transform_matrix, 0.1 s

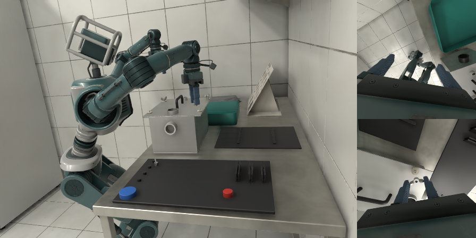R 439 -219 220, 0 -1 -100, 15 -99 1, 37. L 327 330 302, 0 0 -100, 49 -87 0, 110. Base. Camera 261 -1308 464, 9 96 -27, 99 -12 -10
right matrix: 0.988 0.155 0.000 0.439 0.155 -0.988 -0.006 -0.219 -0.001 0.006 -1.000 0.220; gripper: 0.037
left matrix: 0.870 0.492 -0.001 0.327 0.492 -0.870 -0.004 0.330 -0.003 0.003 -1.000 0.302; gripper: 0.110
base: 0.000 0.000 0.000

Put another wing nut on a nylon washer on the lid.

right matrix: 0.988 0.154 0.000 0.449 0.154 -0.988 -0.006 -0.218 -0.001 0.006 -1.000 0.216; gripper: 0.027
